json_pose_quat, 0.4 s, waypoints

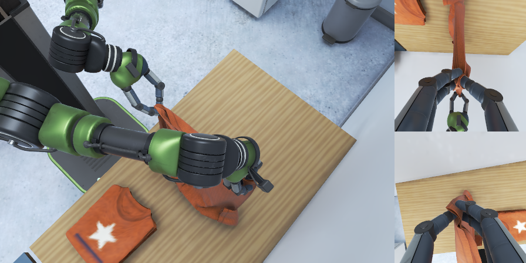R 740 132 401, 31 0 -95, -7 -100 -2, 0, tips 0 -7 145, 12 0 146, -12 3 146. L 461 133 400, 70 -1 -71, 4 100 3, 0, tips 0 3 145, 12 -5 147, -12 -8 148. Base. Camera 750 -45 1102, -23 26 -94, 74 67 1
{"right": {"position": [0.740, 0.132, 0.401], "rotation": [0.006, -0.987, 0.036, -0.156], "gripper": 0.000, "thumb": [0.000, -0.007, 0.145], "index": [0.012, 0.000, 0.146], "middle": [-0.012, 0.003, 0.146]}, "left": {"position": [0.461, 0.133, 0.400], "rotation": [0.380, 0.027, 0.924, 0.007], "gripper": 0.000, "thumb": [0.000, 0.003, 0.145], "index": [0.012, -0.005, 0.147], "middle": [-0.012, -0.008, 0.148]}, "base": [0.000, 0.000, 0.000]}

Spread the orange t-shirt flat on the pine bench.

{"right": {"position": [0.738, 0.177, 0.356], "rotation": [0.007, -0.975, 0.033, -0.218], "thumb": [0.000, 0.025, 0.123], "index": [0.012, -0.026, 0.130], "middle": [-0.012, -0.023, 0.131]}, "left": {"position": [0.460, 0.177, 0.356], "rotation": [0.297, 0.014, 0.955, -0.013], "thumb": [0.000, -0.029, 0.122], "index": [0.012, 0.022, 0.131], "middle": [-0.012, 0.022, 0.131]}}
